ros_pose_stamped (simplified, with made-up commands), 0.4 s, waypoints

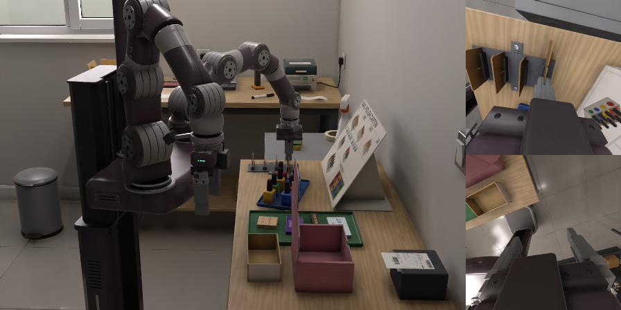R 258 -357 291, 0 0 -100, 0 -100 0, 94. L 325 599 49, 0 0 -100, 99 17 0, 1. Base. Camera 558 -1494 821, -20 92 -34, 98 21 -1
right_pose: {position: {x: 0.2583, y: -0.3575, z: 0.2908}, orientation: {x: 1.000, y: 0.000, z: -0.001, w: 0.001}}
right_gripper: {position: 0.0940}
left_pose: {position: {x: 0.3248, y: 0.5994, z: 0.0494}, orientation: {x: 0.644, y: 0.765, z: -0.002, w: 0.001}}
left_gripper: {position: 0.0010}
base: {forward: 0.0000, left: 0.0000, turn_left: 0.000}

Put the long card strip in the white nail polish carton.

right_pose: {position: {x: 0.2583, y: -0.3575, z: 0.2908}, orientation: {x: 1.000, y: 0.000, z: 0.000, w: 0.001}}
left_pose: {position: {x: 0.3255, y: 0.5875, z: 0.1215}, orientation: {x: 0.644, y: 0.765, z: -0.003, w: 0.000}}
left_gripper: {position: 0.0000}
